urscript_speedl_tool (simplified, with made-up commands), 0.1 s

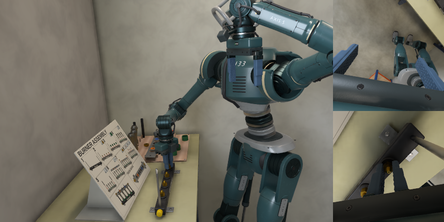R -37 568 1281, 1 100 3, 70 -3 71, 16. L 221 140 894, 0 100 0, -39 0 92, 110. Base. Camera 615, -2 24 97, 100 8 0

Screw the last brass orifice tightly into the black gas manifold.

right: speedl(in_tool([0.000, 0.001, 0.000, 0.06, 0.00, 0.02]), a=5)
right: rq_move(183)
left: speedl(in_tool([0.000, 0.000, 0.000, 0.00, 0.00, 0.00]), a=5)
left: rq_move(0)
set_base([0.000, 0.000, 0.00])
